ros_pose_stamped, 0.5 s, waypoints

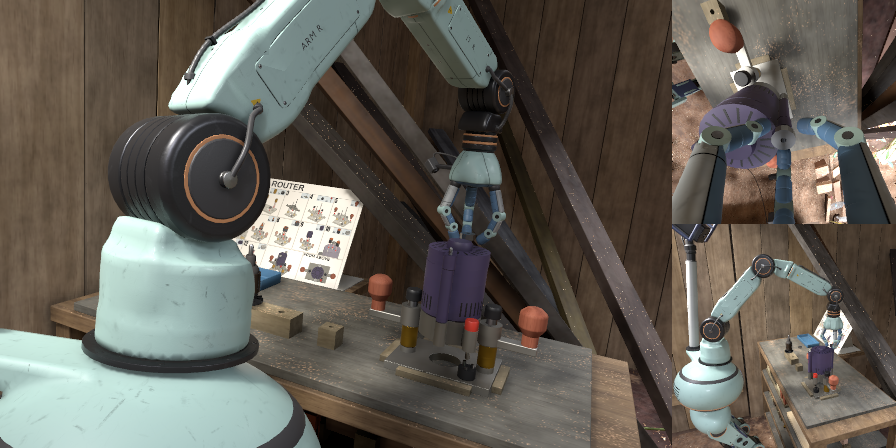R 447 -326 253, 0 0 -100, 46 -89 0, 35, tips 0 -26 147, 22 13 147, -23 13 146. Base. Camera -511 -214 422, 97 13 -18, 15 -98 9
pose: {position: {x: 0.4468, y: -0.3257, z: 0.2530}, orientation: {x: 0.971, y: 0.239, z: -0.001, w: 0.002}}
gripper: {position: 0.0354}
thumb: {thumb_x: 0.0000, thumb_y: -0.0255, thumb_z: 0.1466}
index: {index_x: 0.0222, index_y: 0.0128, index_z: 0.1466}
middle: {middle_x: -0.0225, middle_y: 0.0130, middle_z: 0.1463}
base: {forward: 0.0000, left: 0.0000, turn_left: 0.000}

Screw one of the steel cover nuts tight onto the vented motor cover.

pose: {position: {x: 0.4454, y: -0.3254, z: 0.2531}, orientation: {x: 0.724, y: 0.690, z: -0.001, w: 0.000}}
gripper: {position: 0.0352}
thumb: {thumb_x: 0.0000, thumb_y: -0.0262, thumb_z: 0.1466}
index: {index_x: 0.0222, index_y: 0.0127, index_z: 0.1466}
middle: {middle_x: -0.0223, middle_y: 0.0128, middle_z: 0.1462}
base: {forward: -0.0001, left: -0.0002, turn_left: 0.000}
